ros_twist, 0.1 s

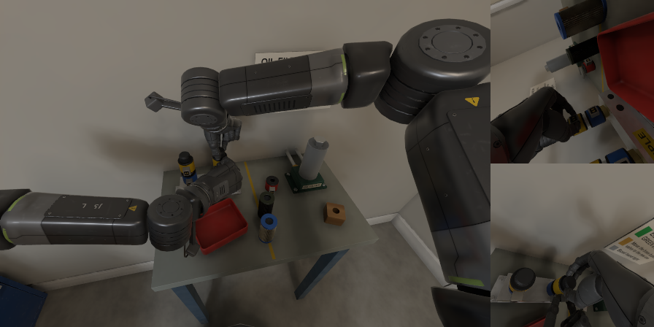R 538 -45 963, -1 1 -100, 92 -38 -1, 20, tips 13 29 124, 24 64 125, 7 64 125, -10 43 56, -22 42 50. L 504 -46 927, 95 0 -31, 0 100 0, 4, tips 15 -33 124, 16 -60 125, 7 -45 62, -10 -43 56, -22 -42 51. Base. Head -12 38. Camera 134 -19 1309, 69 -17 -70, -21 -98 2

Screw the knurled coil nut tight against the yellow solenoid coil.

right_twist: {linear: {x: 0.002, y: -0.005, z: -0.001}, angular: {x: 0.00, y: 0.00, z: -2.08}}
right_gripper: {position: 0.005}
right_thumb: {thumb_x: 0.000, thumb_y: 0.000, thumb_z: 0.000}
right_index: {index_x: 0.000, index_y: 0.000, index_z: 0.000}
right_middle: {middle_x: 0.000, middle_y: 0.000, middle_z: 0.000}
right_ring: {ring_x: 0.000, ring_y: 0.000, ring_z: 0.000}
right_little: {little_x: 0.000, little_y: 0.000, little_z: 0.000}
left_twist: {linear: {x: 0.000, y: 0.000, z: 0.000}, angular: {x: 0.00, y: 0.00, z: 0.00}}
left_gripper: {position: 0.000}
left_thumb: {thumb_x: 0.000, thumb_y: 0.000, thumb_z: 0.000}
left_index: {index_x: 0.000, index_y: 0.000, index_z: 0.000}
left_middle: {middle_x: 0.000, middle_y: 0.000, middle_z: 0.000}
left_ring: {ring_x: 0.000, ring_y: 0.000, ring_z: 0.000}
left_little: {little_x: 0.000, little_y: 0.000, little_z: 0.000}
cmd_vel: {linear: {x: 0.000, y: 0.000}, angular: {z: 0.00}}
head: {pan: 0.00, tilt: 0.00}
